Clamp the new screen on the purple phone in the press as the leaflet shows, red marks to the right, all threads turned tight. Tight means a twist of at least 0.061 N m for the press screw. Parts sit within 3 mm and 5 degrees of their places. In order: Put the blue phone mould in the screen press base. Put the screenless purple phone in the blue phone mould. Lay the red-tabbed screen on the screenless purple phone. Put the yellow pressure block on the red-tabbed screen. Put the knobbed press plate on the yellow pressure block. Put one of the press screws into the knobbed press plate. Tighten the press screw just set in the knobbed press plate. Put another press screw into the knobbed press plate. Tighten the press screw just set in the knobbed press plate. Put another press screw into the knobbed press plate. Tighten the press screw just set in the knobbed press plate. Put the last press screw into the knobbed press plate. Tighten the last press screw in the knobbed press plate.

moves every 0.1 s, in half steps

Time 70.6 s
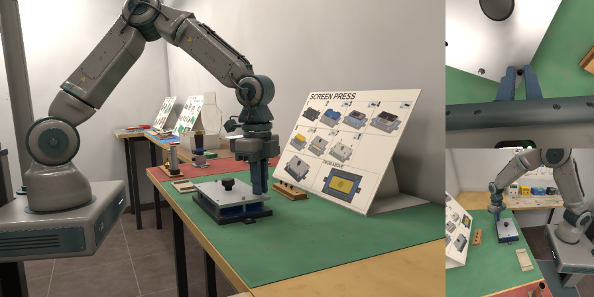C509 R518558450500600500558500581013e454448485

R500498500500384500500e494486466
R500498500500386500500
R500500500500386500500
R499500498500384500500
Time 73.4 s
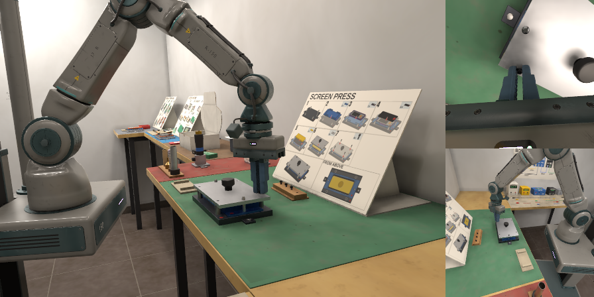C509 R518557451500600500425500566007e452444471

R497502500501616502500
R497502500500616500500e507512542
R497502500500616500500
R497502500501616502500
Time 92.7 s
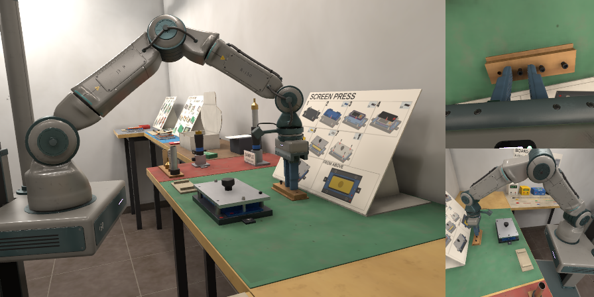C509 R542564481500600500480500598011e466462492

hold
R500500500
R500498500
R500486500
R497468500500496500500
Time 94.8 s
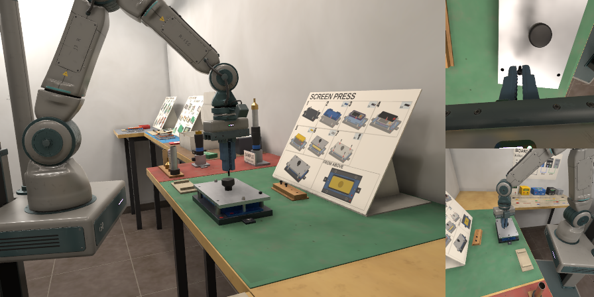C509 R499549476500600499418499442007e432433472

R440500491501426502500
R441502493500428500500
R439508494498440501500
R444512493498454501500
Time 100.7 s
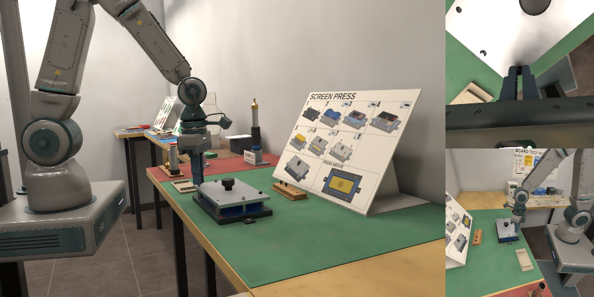C509 R481556475501600499469499405007e424430468

R496502501
R497502500
R499502498
R502502499
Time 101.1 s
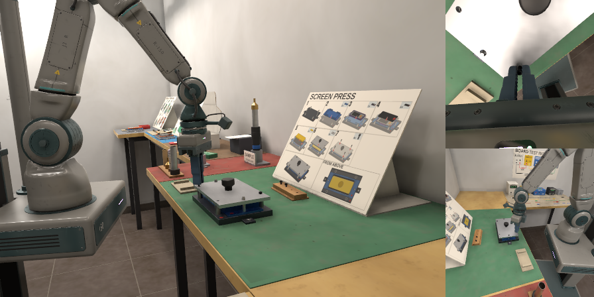C509 R481556475500600499469499405007e424430468

R503502500
R503502503
hold
R500500506
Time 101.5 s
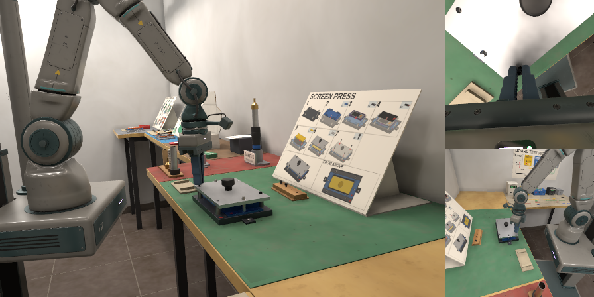C509 R481556475500600499469499405007e424430468

R497500505
hold
R497502503
hold
R498504501
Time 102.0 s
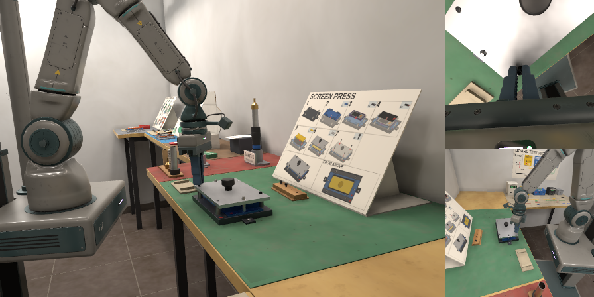C509 R481556475500600499469499405007e424430468

R498506501
R498506501
hold
R500502503
hold
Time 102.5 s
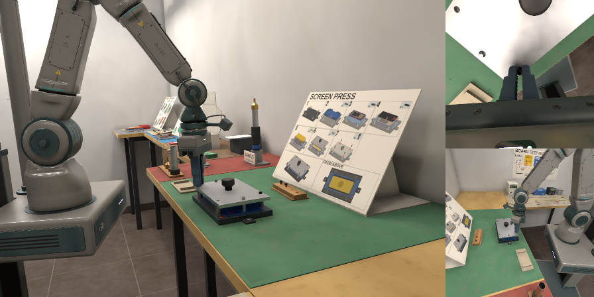C509 R481557474500600499469499405007e425430468

hold
R500502503502534499500
R500502503502570499500
R500502503501594502500
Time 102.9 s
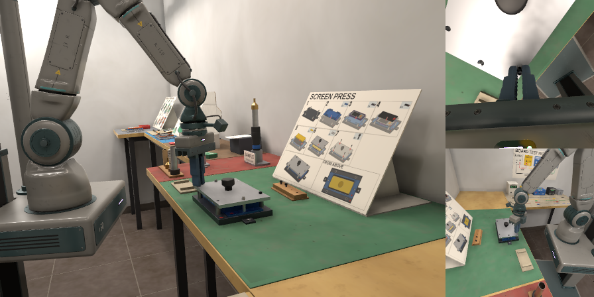C509 R481557475500600499439499421007e425430469

R498502501501610502500
R498502501502616499500
R497502503502618499500
R497502503501618502500
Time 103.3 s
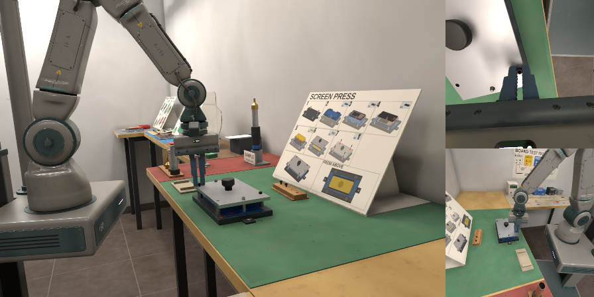C509 R481557475501600499401501484007e424430471

R497502503501618502500
R496502501501618502500
R496502501501618502500e500502521
R494502502501618502500
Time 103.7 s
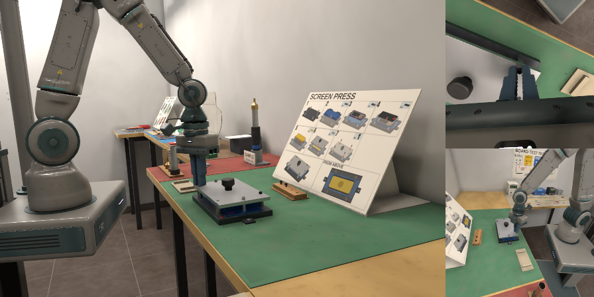C509 R481557474501600499433501574007e424431475

R494502502501618502500
R493502504503618500500
R493502504503616500500
R491502505501616502500
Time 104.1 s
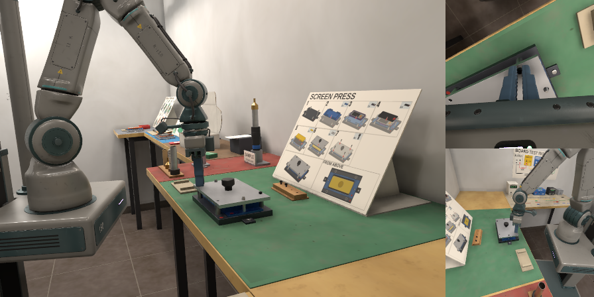C509 R482557474501600499514501599007e424431478

R491502505503618503500e501504528
R492502507504618502500
R492502507503618503500
R492502507503618503500
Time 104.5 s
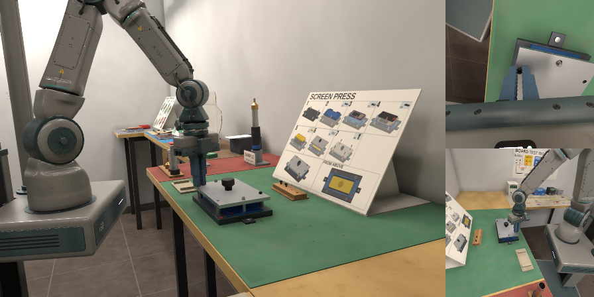C509 R481557474501600498579501561007e424432484

R494502508503616500500
R494504508503616500500
R495504510503618500500e498512541
R495504510503618500500e498514547
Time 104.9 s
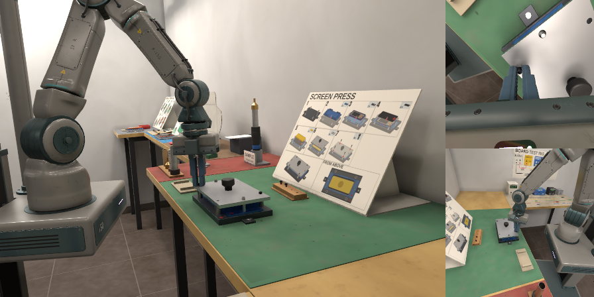C509 R481557474500600498598499479007e423433491

R497504508503614500500e499516548
R497504508503602500500
R499504508503584500500
R499504508503550500500
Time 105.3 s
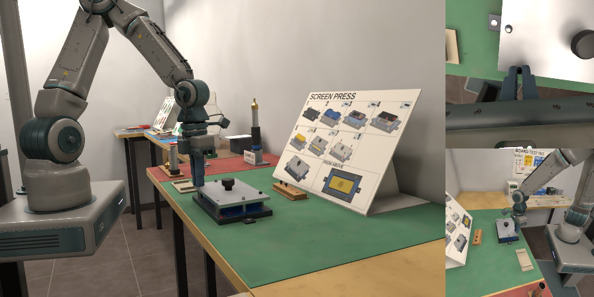C509 R481557474500600498553499415007e423437500

hold
hold
R500500500500500500500
hold
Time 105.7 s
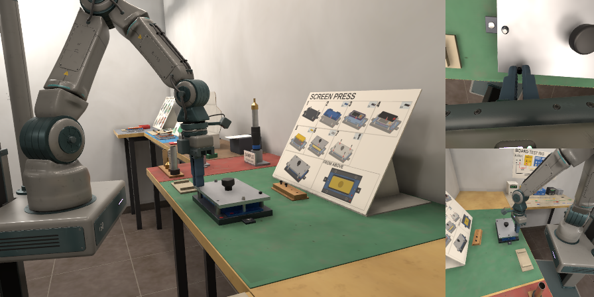C509 R481557474500600498550498413007e423437501

hold
hold
R500502506501466502510
R499502508501430502507
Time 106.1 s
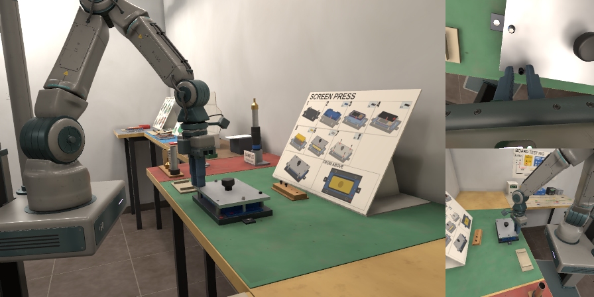C509 R481557475500600499564499424017e423437500

R501502504500406500500
R498500501500390500500
R500500500501384502500
R500498500501384502500
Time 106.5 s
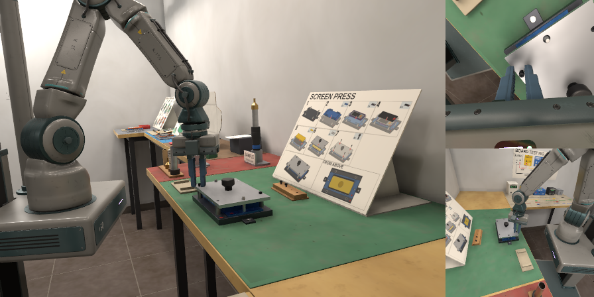C509 R481558475500600499600500495014e424433490

R500498500500384500500
R500498500500384500500
R500500500500384500500
R500500500500384500500
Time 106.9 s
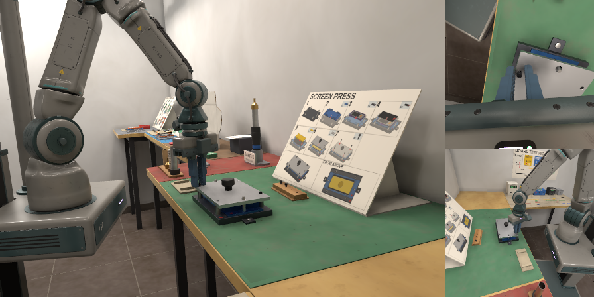C509 R481558475500600499568500574014e424431483

R500500500500386500500
R500500500498386501500
R500500500498384501500
R500498500500384500500
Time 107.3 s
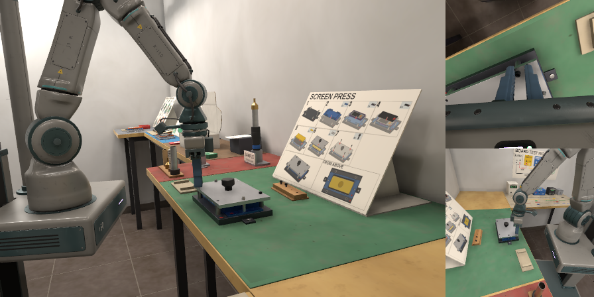C509 R481558475500600499487501599014e424431478

R500498500500384500500
R500500500498384501500
R501500502498384501500e503500492
R501500502500384500500
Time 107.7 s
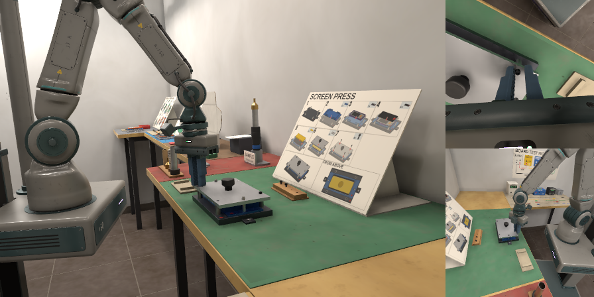C509 R481557475500600499415501553014e425430474

R500500500500384500500
R499500498500384500500
R500500500500384500500
R500500500498384501500
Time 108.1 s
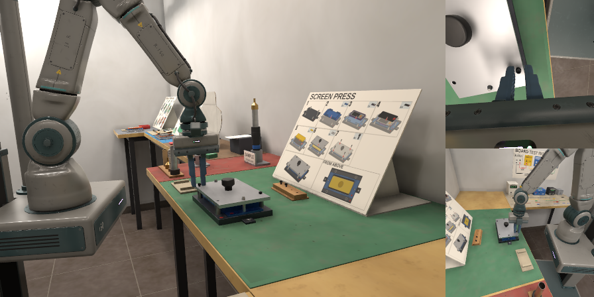C509 R481557475500600499405500469014e425430471

R500500500498384501500
R500500500500386500500
R500498500500400500500
R500498500500418500500
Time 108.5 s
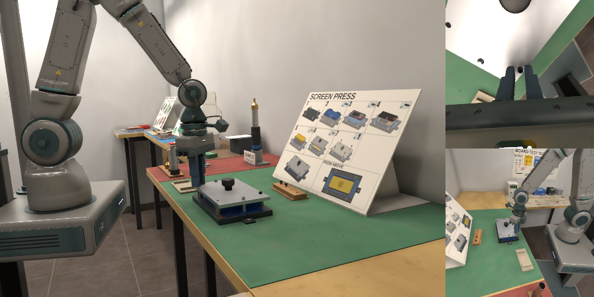C509 R481557475500600499456499410014e425430468

R500500500500452500500
R500500500500484500500
R500500500
hold
